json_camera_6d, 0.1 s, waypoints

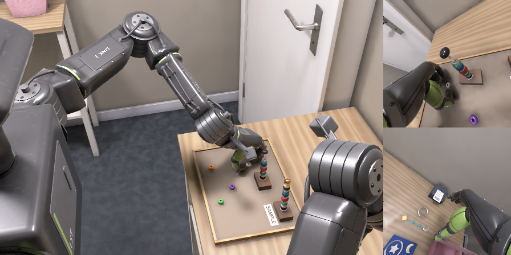R 279 165 609, 5 74 67, 98 -15 9, 96, tips 15 -12 123, 21 106 124, 4 106 125, -13 107 122, -28 104 102. L 150 99 1123, 6 74 67, -77 46 -44, 14, tips 17 -26 106, 17 -68 108, 6 -43 74, -10 -41 66, -21 -39 60. Base. Camera 853, -5 -74 -67
{"right": {"position": [0.279, 0.165, 0.609], "rotation": [-0.166, -0.659, 0.734, 0.985, -0.151, 0.088], "gripper": 0.096, "thumb": [0.015, -0.012, 0.123], "index": [0.021, 0.106, 0.124], "middle": [0.004, 0.106, 0.125], "ring": [-0.013, 0.107, 0.122], "little": [-0.028, 0.104, 0.102]}, "left": {"position": [0.150, 0.099, 1.123], "rotation": [0.632, 0.497, -0.595, -0.773, 0.460, -0.437], "gripper": 0.014, "thumb": [0.017, -0.026, 0.106], "index": [0.017, -0.068, 0.108], "middle": [0.006, -0.043, 0.074], "ring": [-0.010, -0.041, 0.066], "little": [-0.021, -0.039, 0.060]}, "base": [0.000, 0.000, 0.000]}

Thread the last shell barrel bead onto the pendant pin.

{"right": {"position": [0.278, 0.165, 0.610], "rotation": [-0.166, -0.659, 0.734, 0.985, -0.152, 0.087], "gripper": 0.096, "thumb": [0.015, -0.012, 0.123], "index": [0.021, 0.106, 0.124], "middle": [0.004, 0.106, 0.125], "ring": [-0.013, 0.107, 0.122], "little": [-0.028, 0.104, 0.102]}, "left": {"position": [0.151, 0.104, 1.128], "rotation": [0.631, 0.497, -0.595, -0.774, 0.460, -0.436], "gripper": 0.014, "thumb": [0.017, -0.026, 0.106], "index": [0.017, -0.068, 0.108], "middle": [0.006, -0.044, 0.074], "ring": [-0.010, -0.041, 0.066], "little": [-0.021, -0.039, 0.059]}, "base": [0.000, 0.000, 0.000]}
